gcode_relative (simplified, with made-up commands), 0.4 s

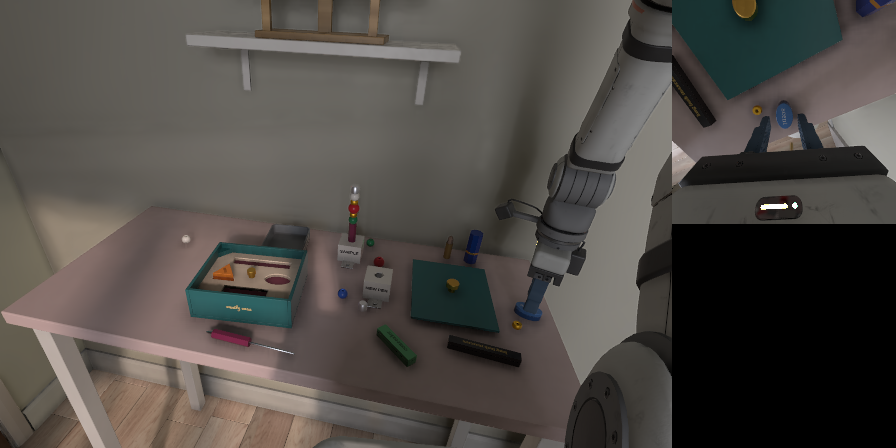R 502 -152 41, 0 0 -100, 88 -47 0, 38. Base. Camera -28 170 468, 86 5 -50, 8 -100 4

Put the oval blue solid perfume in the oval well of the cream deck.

G91 G1 X1.8 Y0.2 Z-15.7 A0.0 B0.0 C0.0 S34.5
